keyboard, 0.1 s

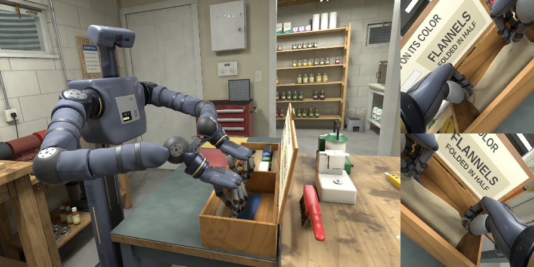R 67 365 606, 20 98 -7, 97 -20 -11, 0, tips 17 44 122, 21 55 126, 5 51 124, -13 47 122, -28 49 109. L 123 365 778, 20 98 -7, -80 20 57, 0, tips 16 -38 123, 21 -50 126, 3 -45 124, -13 -47 121, -28 -50 110. Base. Camera 432, -2 25 97, 100 7 0

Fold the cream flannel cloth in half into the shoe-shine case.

R> d2 f2 L> d1 f2 s1
